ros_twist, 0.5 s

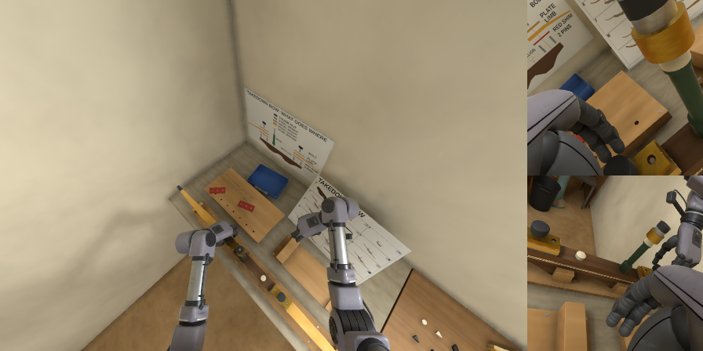R 430 -169 181, 0 0 -100, -25 97 0, 47, tips 15 16 124, 23 78 125, 5 78 126, -11 40 66, -27 38 59. L 435 157 116, 0 -1 -100, -65 76 -1, 43, tips 15 -17 124, 23 -76 125, 5 -76 125, -11 -40 66, -27 -38 60. Base. Head 0 58. Camera 229 0 968, 53 0 -85, 0 -100 0

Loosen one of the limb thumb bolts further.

right_twist: {linear: {x: 0.000, y: 0.000, z: 0.000}, angular: {x: 0.00, y: 0.00, z: 0.00}}
right_gripper: {position: 0.047}
right_thumb: {thumb_x: 0.000, thumb_y: 0.000, thumb_z: 0.000}
right_index: {index_x: 0.000, index_y: 0.000, index_z: 0.000}
right_middle: {middle_x: 0.000, middle_y: 0.000, middle_z: 0.000}
right_ring: {ring_x: 0.000, ring_y: 0.000, ring_z: 0.000}
right_little: {little_x: 0.000, little_y: 0.000, little_z: 0.000}
left_twist: {linear: {x: -0.001, y: -0.001, z: -0.001}, angular: {x: 0.01, y: 0.00, z: -1.48}}
left_gripper: {position: 0.037}
left_thumb: {thumb_x: 0.000, thumb_y: -0.005, thumb_z: -0.001}
left_index: {index_x: 0.000, index_y: 0.005, index_z: 0.000}
left_middle: {middle_x: 0.000, middle_y: 0.005, middle_z: 0.000}
left_ring: {ring_x: 0.000, ring_y: -0.001, ring_z: -0.002}
left_little: {little_x: 0.000, little_y: -0.001, little_z: 0.001}
cmd_vel: {linear: {x: 0.000, y: 0.000}, angular: {z: 0.000}}
head: {pan: 0.00, tilt: 0.00}
